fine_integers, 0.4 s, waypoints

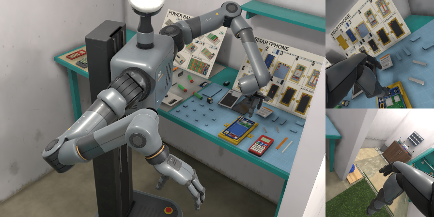R 352 -495 253, 0 0 -100, 100 0 0, 96, tips 17 -13 122, 29 106 123, 6 107 125, -18 107 121. L 495 273 62, 0 4 -100, -23 -97 -4, 39, tips 17 -9 124, 27 -84 125, 6 -44 75, -13 -41 66. Base. Camera 519 -1188 1026, -25 78 -57, 95 32 2
35150,-49494,25330,-22230,-22185,61,9600,1685,-1276,12192,2906,10600,12348,560,10703,12460,-1797,10682,12107,49504,27327,6208,-30757,3618,37,3886,1662,-860,12354,2695,-8420,12513,560,-4373,7515,-1314,-4056,6623,0,0,0

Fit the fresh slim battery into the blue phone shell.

35152,-49409,25234,-22231,-22198,47,9600,1682,-1267,12195,2905,10593,12351,560,10697,12462,-1797,10676,12109,53419,35173,5408,-31025,4039,117,3893,1675,-819,12352,2736,-8439,12514,560,-4428,7496,-1334,-4054,6634,-4,0,1
